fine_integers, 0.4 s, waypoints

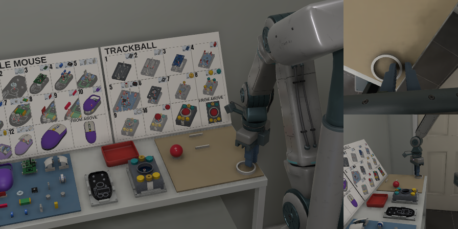R 428 -155 843, 0 0 -100, 27 -96 0, 15. Camera -543 784 1857, 70 -47 -54, -57 -82 -2
42782,-15476,84297,31122,4246,23,1533

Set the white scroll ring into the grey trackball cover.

42797,-15475,84313,31120,4245,31,33
